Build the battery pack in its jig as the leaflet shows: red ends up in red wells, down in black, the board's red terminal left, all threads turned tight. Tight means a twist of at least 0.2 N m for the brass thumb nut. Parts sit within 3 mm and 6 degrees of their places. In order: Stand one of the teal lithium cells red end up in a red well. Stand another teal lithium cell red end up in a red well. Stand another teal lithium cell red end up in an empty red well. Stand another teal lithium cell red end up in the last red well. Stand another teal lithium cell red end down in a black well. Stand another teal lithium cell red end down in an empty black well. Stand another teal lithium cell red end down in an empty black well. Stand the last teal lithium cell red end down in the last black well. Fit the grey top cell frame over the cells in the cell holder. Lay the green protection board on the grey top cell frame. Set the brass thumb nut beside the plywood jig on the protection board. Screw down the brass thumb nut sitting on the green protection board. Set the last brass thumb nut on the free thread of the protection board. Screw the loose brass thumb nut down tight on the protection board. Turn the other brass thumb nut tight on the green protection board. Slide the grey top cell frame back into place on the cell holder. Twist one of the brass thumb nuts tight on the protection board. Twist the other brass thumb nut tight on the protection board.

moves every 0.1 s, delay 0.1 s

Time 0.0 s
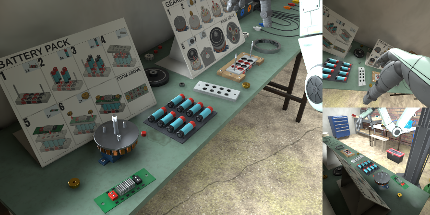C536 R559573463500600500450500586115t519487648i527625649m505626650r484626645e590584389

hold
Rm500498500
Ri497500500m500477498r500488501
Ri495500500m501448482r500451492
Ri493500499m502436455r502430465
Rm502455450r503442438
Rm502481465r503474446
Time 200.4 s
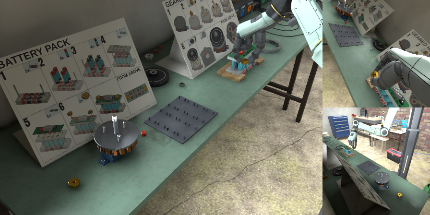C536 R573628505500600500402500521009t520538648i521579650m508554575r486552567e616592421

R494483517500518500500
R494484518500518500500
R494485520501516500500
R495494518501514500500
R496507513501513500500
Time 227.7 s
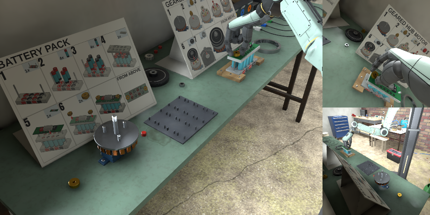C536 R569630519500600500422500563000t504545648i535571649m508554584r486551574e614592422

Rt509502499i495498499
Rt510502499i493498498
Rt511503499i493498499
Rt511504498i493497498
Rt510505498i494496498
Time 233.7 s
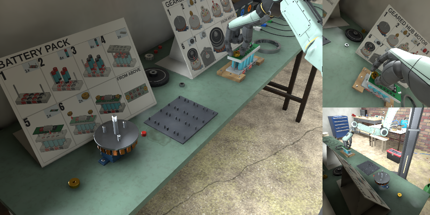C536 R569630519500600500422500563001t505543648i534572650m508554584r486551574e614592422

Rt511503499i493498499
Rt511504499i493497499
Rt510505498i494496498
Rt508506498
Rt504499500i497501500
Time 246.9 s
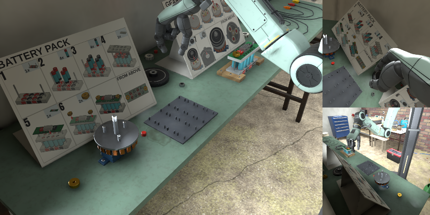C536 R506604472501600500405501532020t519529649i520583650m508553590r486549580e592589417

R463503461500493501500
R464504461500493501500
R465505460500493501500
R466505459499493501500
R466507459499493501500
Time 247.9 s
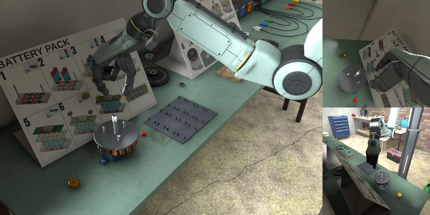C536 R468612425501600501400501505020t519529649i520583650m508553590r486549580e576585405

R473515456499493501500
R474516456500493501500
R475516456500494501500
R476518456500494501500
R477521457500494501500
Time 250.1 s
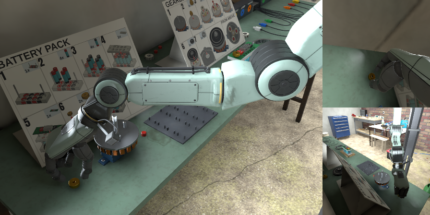C536 R445646384500600501402500481020t519529649i520583650m508553590r486549580e559576392

R500511500
R500506500
R501502500
hold
hold
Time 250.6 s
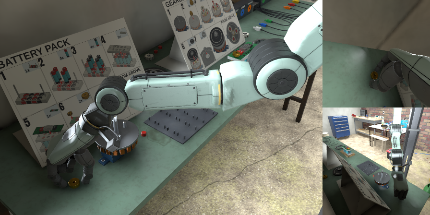C536 R445650384500600501402500481020t519529649i520583650m508553590r486549580e558576392

Rt500502500i500499500
Rt500505500i500496500
Rt500505500
Rt500505500i501495500
Rt500504500i501495500
Rt500504500i501495500
Rt500501500i500499500
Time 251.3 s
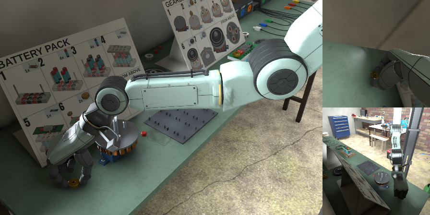C536 R445650384500600501402500481012t520535649i521579650m508553590r486549580e558576392

Rt500504499i500495499m500500498r500500499
Rt501508497i501492497m500499496r500500496
R500501500t501510497i501490497
Rt501511497i501490497m500500496r500500496
Rt501510498m500500496r500500497
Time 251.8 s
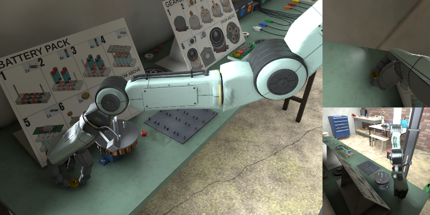C536 R445650384500600501402500481009t520536648i521577650m508552586r486549576e558576392

Rm500500496r500500497
Rm500500496r500501497
hold
R500498500m500500496r500501497
R500489500
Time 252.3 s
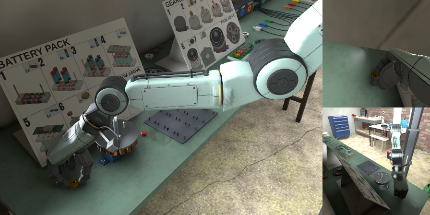C536 R445650384500600501402500481009t519536648i521577650m508552580r486550572e558576392

R501477501m500501497r500501497
R508468505499502500500
R515463510499503500500
R524468516500504499500
R531474521500504499500
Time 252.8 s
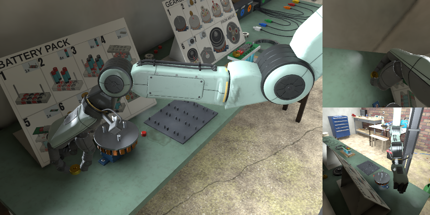C536 R448637386499600500401499484010t519536649i521577650m508553577r486551568e564580393

R536478525500504499500
R540478528500505499500
R542478528500505499500
R542478528500505499500
R541479529500505499500
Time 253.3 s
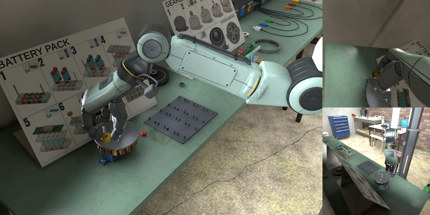C536 R468624400499600500400499493010t519536649i521577650m508553577r486551568e581589396

R541479529500506499500
R542478529500506499500
R542478529500506499500
R542478529501506498500
R541478530501506498500
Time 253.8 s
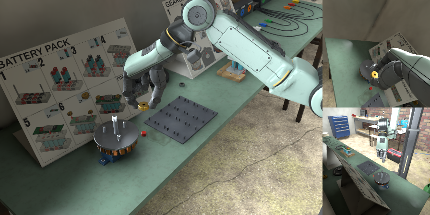C536 R491612416499600500400499504010t519536649i521577650m508553577r486551568e596594398

R541480531500506499500
R541482532500506499500
R541484533500506499500
R540485535500506499500
R539487537500507498500
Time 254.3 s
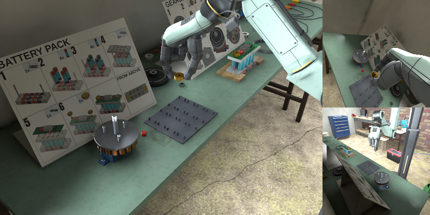C536 R514601434499600500401499515010t519536649i521577650m508553577r486551568e605595400

R538490539500507498500
R538493541500506499500
R537495542501506499500
R536497543501507499500
R534499544500507499500
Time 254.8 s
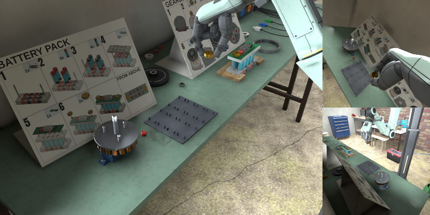C536 R535596455499600500404500527010t519536649i521577650m508553577r486551568e609596404

R533502545500506499500
R532505545501506499500
R530506546501507499500
R529509547501507499500
R528511547501506500500
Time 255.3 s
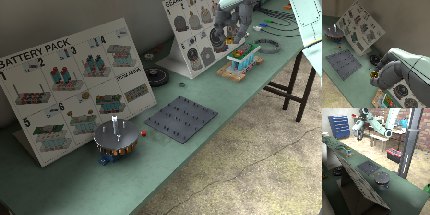C536 R553597480500600500408500539010t519536649i521577650m508553577r486551568e611594412

R527512547501506500500
R526512548501506499500
R526512548501506499500
R526512547501506500500
R526512547501506500500
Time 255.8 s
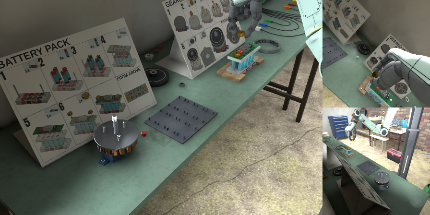C536 R568604506500600500413500549010t519536649i521577650m508553577r486551568e613591424

R527512548501506499500
R527513548501506499500
R526514547501505500500
R525515546501505500500
R521520539501505500500
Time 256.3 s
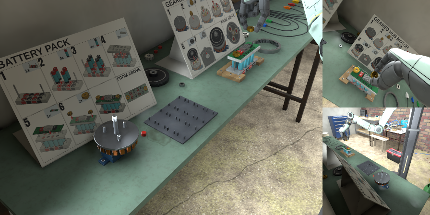C536 R583611532500600499419500558010t519536649i521577650m508553577r486551568e617585439

R515528528502504500500
R508529515502503499500
R503524506
R500515501
R500506500
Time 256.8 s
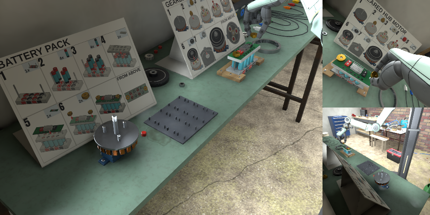C536 R590624545500600500422501563010t519536649i521577650m508553577r486551568e619581446

hold
hold
hold
hold
Rt502511497i501491498m500501499r500501499
hold
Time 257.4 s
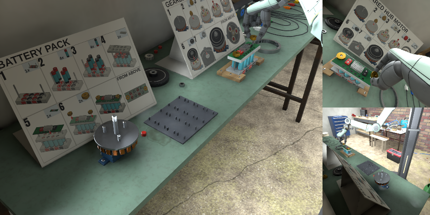C536 R590626545501600500422500563010t519536649i521577650m508553577r486551568e619581445

hold
hold
R500502500
R501504500
R501504500
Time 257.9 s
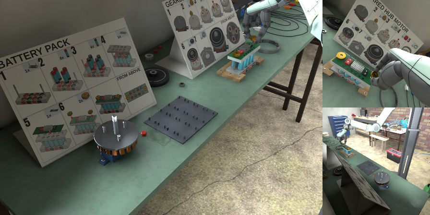C536 R590626545501600500422500563010t520537648i520578650m508554576r486552567e619581445

R501503500
R500504500
R500504500
R500504500
R500504500
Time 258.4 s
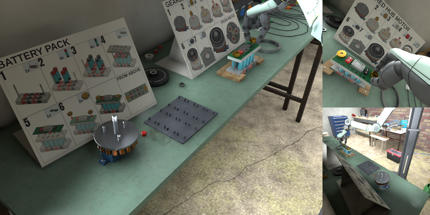C536 R590629545500600500422500563010t520537648i520578650m508554576r486552567e619582445

hold
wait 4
Rt501504499i501496499m500500501r500500501
Rt500498500i500503500m500500502r500499502
Rt499495500i500505500m500500503r500499503
Rt495497500i505503500m500500503
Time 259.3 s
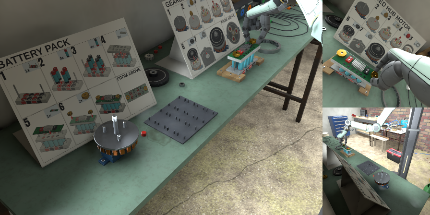C536 R590630545500600500422500563012t520535648i521579650m508554577r486551569e619582445

Rt488501500i511499500m500500503r500500502
Rt484506500i515494500r500500502
Rt486509500i513492500m500500502
Rt494508500i506492500r500500502
Rt502508499i499492499m500500502
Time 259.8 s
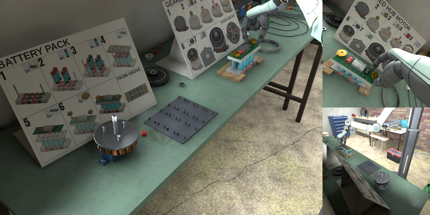C536 R590630545500600500422500563006t501539649i538575650m508554581r486551572e619582445

Rt506508499i495492498
Rt507505500
Rt506503500i497496499r500499501
R500500500t507502500i496497499
Rt508502500i495498499m500500501
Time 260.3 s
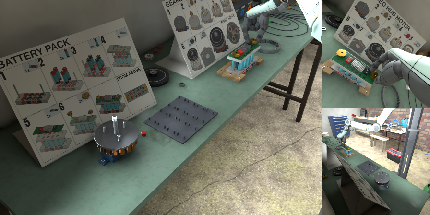C536 R590630545500600500422500563000t505544648i535571650m508554583r486550573e619582445

Rt509501499i494498498
Rt510502499i493498498
Rt511503498i493497498
Rt511504499i493496499
Rt510505499i495495499
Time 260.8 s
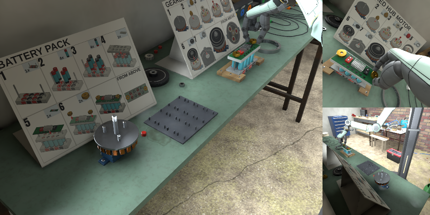C536 R590630546501600500422500563009t513538648i526577650m508554583r486550574e619582445

Rt505500500i496500500
Rt503498500i498503500
Rt502496500i499504500
Rt499497500i503503500
Rt492500500i509500500r500500501
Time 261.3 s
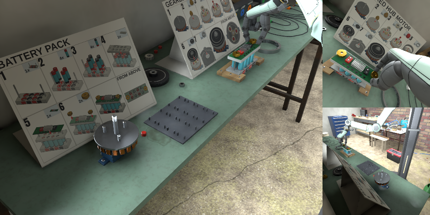C536 R590630545500600500422500563015t519534649i521581650m508554584r486550574e619582445

Rt485505500i514496500
Rt484508499i514492499
Rt491509499i509492499
Rt499508499i502493499
Rt505508500i497493499
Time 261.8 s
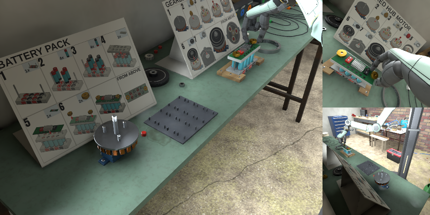C536 R590630545500600500422500563003t502541648i538573650m508554584r486550575e619582445

Rt506507500i495493499
Rt506504500i496496499
Rt506503500i496497499
Rt507502500i495498499
Rt508501499i494498499
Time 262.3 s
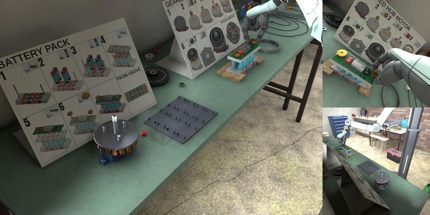C536 R590630545500600500422500563000t505543649i534572650m508554584r486550575e619582445

Rt510501499i493498499
Rt511502498i493497498
Rt511504498i493496498
Rt510505498i495496498
Rt508506499i497495499
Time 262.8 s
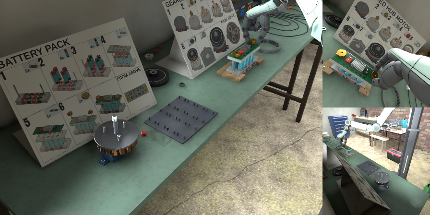C536 R590630546500600500422500563010t515537648i523577650m508554584r486550575e619582445

Rt504499500i498502500
Rt502496500i499504500
Rt500496500i500504500
Rt494499500i506502500
Rt487503500i512498500
